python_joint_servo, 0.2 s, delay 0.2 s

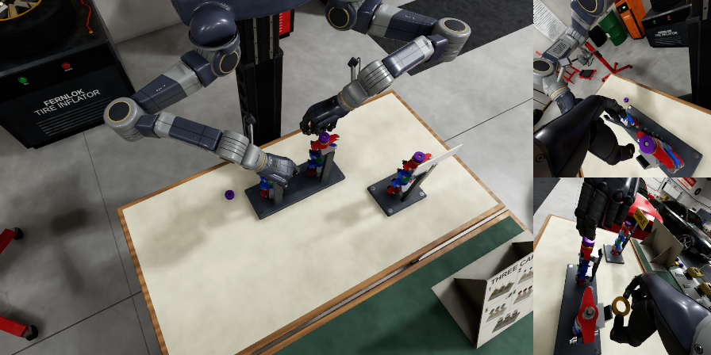R joints 74 79 -92 113 100 -60 -20, 384 -171 235, -14 9 -99, 54 84 0, 18, tips 17 23 107, 17 68 108, 6 44 64, -10 42 57, -22 41 52. L joints 31 89 -83 107 114 -69 -41, 326 -8 297, 0 1 -100, 39 92 1, 49, tips 14 -15 124, 24 -79 125, 6 -78 125, -10 -40 66, -21 -39 60. Torso joints 637. Base. Camera 819 -413 1094, -45 21 -87, 45 89 -2
right.servo_j([1.290, 1.373, -1.605, 1.980, 1.742, -1.049, -0.344])
right.gripper.move(0.018)
right.move_thumb(0.017, 0.023, 0.107)
right.move_index(0.017, 0.068, 0.108)
right.move_middle(0.006, 0.044, 0.064)
right.move_ring(-0.010, 0.042, 0.057)
right.move_little(-0.022, 0.041, 0.052)
left.servo_j([0.545, 1.551, -1.447, 1.862, 1.990, -1.196, -0.709])
left.gripper.move(0.049)
left.move_thumb(0.014, -0.015, 0.124)
left.move_index(0.024, -0.079, 0.125)
left.move_middle(0.006, -0.078, 0.125)
left.move_ring(-0.010, -0.040, 0.066)
left.move_little(-0.021, -0.039, 0.060)
torso.move(0.637)
base.move(0.000, 0.000, 0.000)

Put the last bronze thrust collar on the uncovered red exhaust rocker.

right.servo_j([1.456, 1.417, -1.622, 2.222, 1.624, -0.991, -0.053])
right.gripper.move(0.003)
right.move_thumb(0.016, 0.026, 0.105)
right.move_index(0.018, 0.062, 0.106)
right.move_ring(-0.010, 0.043, 0.056)
right.move_little(-0.022, 0.042, 0.051)
left.servo_j([0.544, 1.551, -1.447, 1.860, 1.989, -1.197, -0.711])
left.gripper.move(0.048)
left.move_ring(-0.010, -0.041, 0.067)
left.move_little(-0.022, -0.039, 0.059)
